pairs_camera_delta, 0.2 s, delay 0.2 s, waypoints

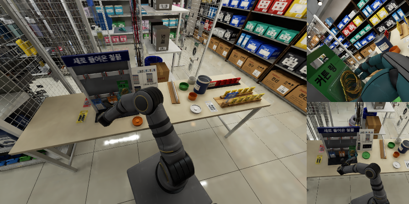R -190 -63 702, -22 -69 69, 98 -14 17, 55, tips 13 6 105, 17 73 105, 3 73 105. Base. Camera 764, 0 -68 -73

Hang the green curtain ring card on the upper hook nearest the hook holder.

position x=-12 y=-21 z=-1 rotation rx=+5.4 ry=-0.7 rz=-0.3 grip=-14 thumb thumb_x=+1 thumb_y=+15 thumb_z=-1 index index_x=+0 index_y=-10 index_z=+0 middle middle_x=+0 middle_y=-5 middle_z=+0 | base forward=-1 left=+0 turn_left=+0.0
